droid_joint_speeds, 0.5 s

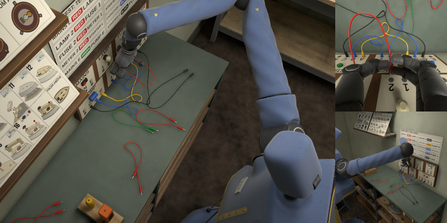R joints 126 52 -125 106 -72 9 61, 795 -409 261, 22 -2 -98, 18 98 2, 0, tips 0 -13 159, 15 7 160, -15 12 160. Torso joints 683. Base. Camera 353 367 1489, 12 -47 -87, -92 -38 7

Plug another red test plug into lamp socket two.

[-0.07, -0.03, 0.00, -0.09, 0.04, -0.02, -0.04, 1.00, 0.000, -0.006, 0.003, 0.000, 0.003, 0.002, 0.000, 0.005, 0.002, 0.000, 0.000, 0.000, 0.000]
